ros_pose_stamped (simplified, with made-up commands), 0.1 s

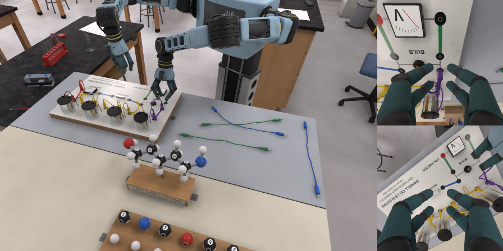R 455 -259 1041, -10 2 -99, 17 99 1, 23, tips 19 -20 131, 19 20 131, -19 20 131, -19 -20 131. L 382 -98 931, 25 12 -96, -41 91 1, 23, tips 19 20 131, 19 -19 131, -19 -20 131, -19 20 131. Base. Camera 954 539 1585, -54 -46 -70, -66 75 2
right_pose: {position: {x: 0.4546, y: -0.2589, z: 1.0411}, orientation: {x: -0.084, y: -0.995, z: -0.008, w: 0.051}}
right_gripper: {position: 0.0235}
right_thumb: {thumb_x: 0.0186, thumb_y: -0.0198, thumb_z: 0.1312}
right_index: {index_x: 0.0186, index_y: 0.0199, index_z: 0.1310}
right_middle: {middle_x: -0.0186, middle_y: 0.0200, middle_z: 0.1311}
right_ring: {ring_x: -0.0186, ring_y: -0.0201, ring_z: 0.1311}
left_pose: {position: {x: 0.3819, y: -0.0979, z: 0.9306}, orientation: {x: -0.206, y: 0.968, z: 0.035, w: 0.136}}
left_gripper: {position: 0.0231}
left_thumb: {thumb_x: 0.0186, thumb_y: 0.0199, thumb_z: 0.1309}
left_index: {index_x: 0.0186, index_y: -0.0194, index_z: 0.1312}
left_middle: {middle_x: -0.0186, middle_y: -0.0200, middle_z: 0.1309}
left_ring: {ring_x: -0.0186, ring_y: 0.0200, ring_z: 0.1309}
base: {forward: 0.0000, left: 0.0000, turn_left: 0.000}

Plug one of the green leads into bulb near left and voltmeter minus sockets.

right_pose: {position: {x: 0.4584, y: -0.2633, z: 1.0375}, orientation: {x: -0.216, y: -0.966, z: -0.035, w: 0.139}}
right_gripper: {position: 0.0236}
right_index: {index_x: 0.0186, index_y: 0.0198, index_z: 0.1310}
right_middle: {middle_x: -0.0186, middle_y: 0.0201, middle_z: 0.1311}
right_ring: {ring_x: -0.0186, ring_y: -0.0202, ring_z: 0.1310}
left_pose: {position: {x: 0.3690, y: -0.1108, z: 0.9740}, orientation: {x: -0.239, y: 0.966, z: 0.030, w: 0.093}}
left_gripper: {position: 0.0238}
left_thumb: {thumb_x: 0.0186, thumb_y: 0.0204, thumb_z: 0.1309}
left_index: {index_x: 0.0186, index_y: -0.0200, index_z: 0.1311}
left_middle: {middle_x: -0.0186, middle_y: -0.0204, middle_z: 0.1312}
left_ring: {ring_x: -0.0186, ring_y: 0.0205, ring_z: 0.1312}
base: {forward: -0.0001, left: 0.0000, turn_left: 0.000}
